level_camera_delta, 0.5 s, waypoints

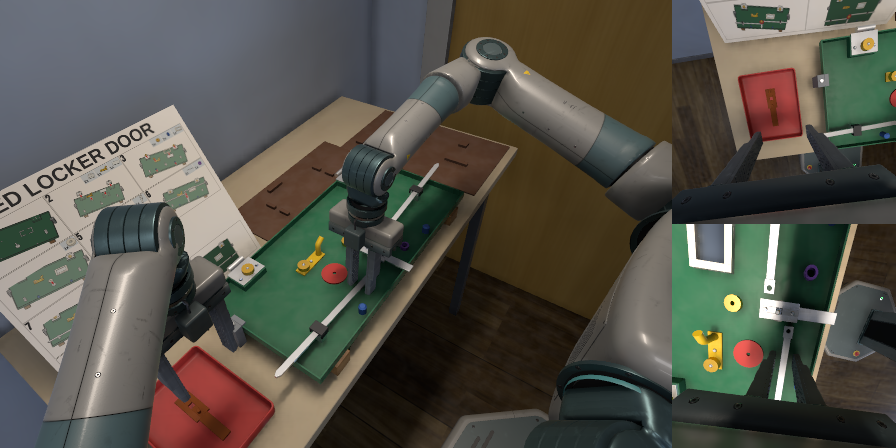R 20 671 538, -6 100 -8, 81 0 -58, 30. L -212 559 304, 0 100 0, 58 0 81, 80. Camera 686, -3 69 73, 100 5 0

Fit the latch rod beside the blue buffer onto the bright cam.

R500495500502500498470 L500500500500500500500
